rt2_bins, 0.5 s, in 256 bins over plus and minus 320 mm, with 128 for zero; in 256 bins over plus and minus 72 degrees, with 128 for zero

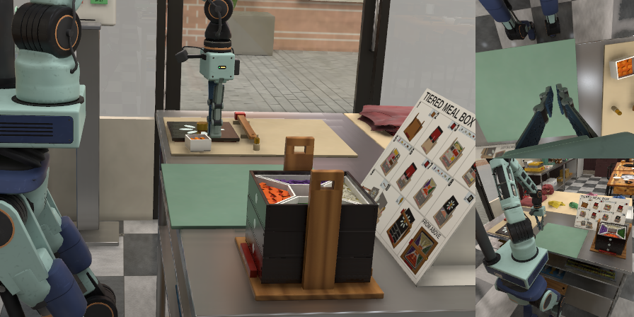R 401 119 120, 0 -1 -100, -14 99 -1, 11. Base. Camera 193 -1682 578, 14 95 -28, 99 -13 5

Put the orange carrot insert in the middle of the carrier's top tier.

0 124 180 118 128 128 132 235 128 128 128
